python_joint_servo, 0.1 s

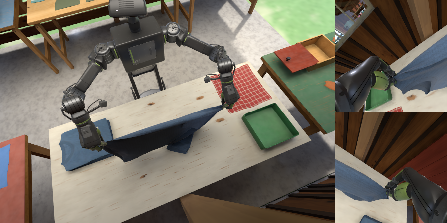R joints 83 45 -39 82 57 -97 21, 589 -339 405, 7 1 -100, 100 -2 7, 0, tips 15 37 125, 24 49 125, 6 51 127, -10 41 63, -21 40 57. L joints 70 45 -38 91 51 -91 27, 594 303 320, 7 1 -100, -100 0 -7, 0, tips 15 -35 125, 25 -49 125, 6 -51 125, -10 -43 56, -22 -42 51. Torso joints 443. Base. Camera 886 -105 1138, -42 12 -90, 36 93 -4
right.servo_j([1.456, 0.793, -0.682, 1.427, 0.988, -1.686, 0.363])
right.gripper.move(0.000)
right.move_thumb(0.015, 0.037, 0.125)
right.move_index(0.024, 0.049, 0.125)
right.move_middle(0.006, 0.051, 0.127)
right.move_ring(-0.010, 0.041, 0.063)
right.move_little(-0.021, 0.040, 0.057)
left.servo_j([1.223, 0.783, -0.663, 1.588, 0.895, -1.584, 0.464])
left.gripper.move(0.000)
left.move_thumb(0.015, -0.035, 0.125)
left.move_index(0.025, -0.049, 0.125)
left.move_middle(0.006, -0.051, 0.125)
left.move_ring(-0.010, -0.043, 0.056)
left.move_little(-0.022, -0.042, 0.051)
torso.move(0.443)
base.move(0.000, 0.000, 0.000)

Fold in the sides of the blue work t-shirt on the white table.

right.servo_j([1.462, 0.796, -0.679, 1.413, 0.991, -1.689, 0.347])
right.move_thumb(0.015, 0.043, 0.124)
right.move_index(0.023, 0.045, 0.124)
right.move_middle(0.006, 0.048, 0.125)
right.move_ring(-0.010, 0.041, 0.064)
left.servo_j([1.224, 0.783, -0.663, 1.588, 0.894, -1.585, 0.463])
left.move_thumb(0.020, -0.077, 0.103)
left.move_index(0.017, -0.029, 0.115)
left.move_middle(0.004, -0.033, 0.114)
left.move_ring(-0.011, -0.042, 0.056)
